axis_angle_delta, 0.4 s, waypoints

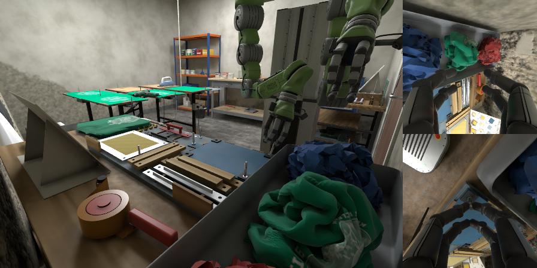R 373 94 86, 32 -14 -94, 72 67 14, 2, tips 18 -7 147, 18 11 147, -18 5 145, -18 -6 145. L 521 290 305, 65 1 -76, 76 1 65, 49, tips 18 33 146, 18 -32 146, -18 -32 146, -18 33 146. Base. Camera 1051 349 356, -71 -62 -33, -66 75 -1

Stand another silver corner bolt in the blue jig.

right position: 0.8 -0.5 -0.4; rotation: 0.47 0.88 0.02 12.8; gripper: 0.0; thumb: 0.0 1.3 -0.6; index: 0.0 -2.0 -0.9; middle: 0.0 -1.4 -0.7; ring: 0.0 1.4 -0.7
left position: 0.0 0.0 -0.1; rotation: 0.74 0.66 0.07 0.1; gripper: 4.9; thumb: 0.0 0.0 0.0; index: 0.0 0.0 0.0; middle: 0.0 0.0 0.0; ring: 0.0 0.0 0.0
base: 0.0 0.0 0.0
